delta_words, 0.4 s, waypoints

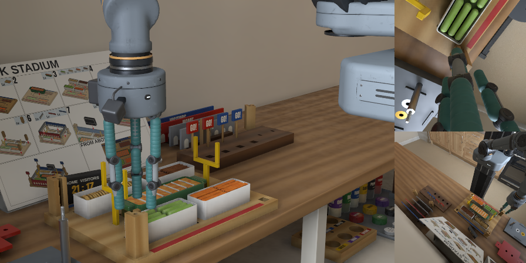R -97 341 854, 0 100 1, 85 0 53, 40. Base. Camera 456, 0 27 96, 100 0 0

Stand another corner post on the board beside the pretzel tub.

R left 1 up 42 away 75 ccw 10
